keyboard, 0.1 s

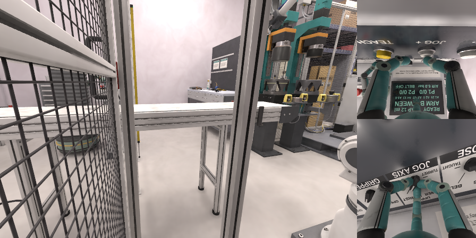R -916 72 2293, 0 100 0, 55 0 84, 9, tips 0 -16 146, 7 6 143, -10 7 144. L -1086 55 2406, 73 64 22, -56 38 74, 91, tips 0 25 147, 21 -12 147, -96 -55 128. Base. Camera 1014, 0 24 97, 100 -1 0

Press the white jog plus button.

R> x9 L> r1 z2 thumb 0 -1 1
